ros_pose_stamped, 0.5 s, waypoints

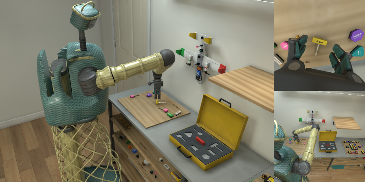R 635 223 99, 1 0 -100, 20 98 0, 80. Base. Camera 80 -1703 1188, 17 87 -46, 98 -20 -2
pose: {position: {x: 0.6351, y: 0.2228, z: 0.0988}, orientation: {x: 0.101, y: 0.995, z: 0.000, w: 0.003}}
gripper: {position: 0.0800}
base: {forward: 0.0000, left: 0.0000, turn_left: 0.000}

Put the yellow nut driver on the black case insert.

pose: {position: {x: 0.6372, y: 0.2249, z: 0.0393}, orientation: {x: 0.093, y: 0.996, z: 0.000, w: 0.003}}
base: {forward: 0.0001, left: 0.0000, turn_left: 0.000}
